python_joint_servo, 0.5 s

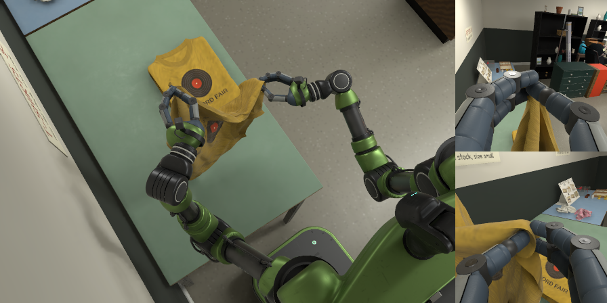R joints 12 8 102 85 -88 23, 642 -122 1269, 82 56 -10, 56 -83 0, 0, tips 0 -10 146, 12 7 147, -12 7 148. L joints 16 38 128 77 -89 78, 632 184 1621, 94 -35 -5, -35 -94 0, 0, tips 0 3 144, 12 -1 145, -12 -7 147. Torso joints 840. Base. Camera 155 356 2715, 24 -16 -96, -59 -81 -1
right.servo_j([0.202, 0.133, 1.773, 1.477, -1.528, 0.405])
right.gripper.move(0.000)
right.move_thumb(0.000, -0.010, 0.146)
right.move_index(0.012, 0.007, 0.147)
right.move_middle(-0.012, 0.007, 0.148)
left.servo_j([0.287, 0.660, 2.242, 1.337, -1.550, 1.367])
left.gripper.move(0.000)
left.move_thumb(0.000, 0.003, 0.144)
left.move_index(0.012, -0.001, 0.145)
left.move_middle(-0.012, -0.007, 0.147)
torso.move(0.840)
base.move(0.000, 0.000, 0.000)

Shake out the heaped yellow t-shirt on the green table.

right.servo_j([0.297, 0.182, 1.991, 1.458, -1.584, 0.691])
right.move_thumb(0.000, 0.016, 0.131)
right.move_index(0.012, -0.013, 0.136)
right.move_middle(-0.012, -0.014, 0.137)
left.servo_j([0.428, 0.489, 2.202, 1.456, -1.606, 1.189])
left.move_thumb(0.000, -0.018, 0.132)
left.move_index(0.012, 0.013, 0.137)
left.move_middle(-0.012, 0.013, 0.137)
